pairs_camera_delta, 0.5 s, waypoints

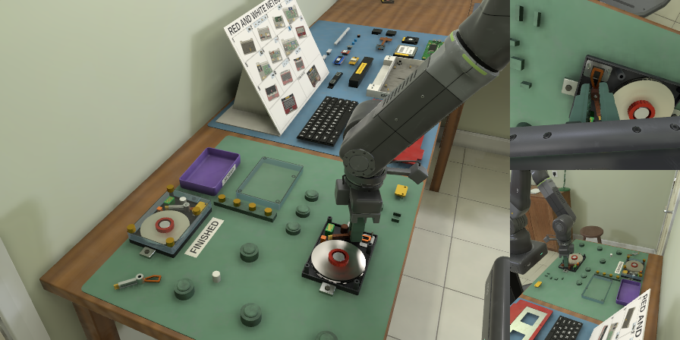R 188 115 837, 2 80 59, -4 59 -80, 11. Base. Camera 616, -2 -81 -59

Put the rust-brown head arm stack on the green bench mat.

position x=+0 y=-5 z=-4 rotation rx=-0.2 ry=-0.2 rz=-0.2 grip=-11 | base forward=+0 left=+0 turn_left=+0.0
